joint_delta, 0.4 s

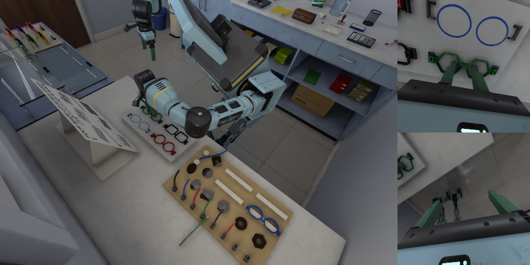R joints 22 132 40 117 134 -86 46, 401 -278 204, 0 0 -100, 0 -100 0, 110. L joints 129 6 -85 84 -87 96 95, 512 -32 32, -1 1 -100, 28 -96 -1, 36. Torso joints 252. Base. Camera 702 662 793, -35 -49 -80, -85 52 6

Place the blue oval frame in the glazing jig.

L524503518499521524499504
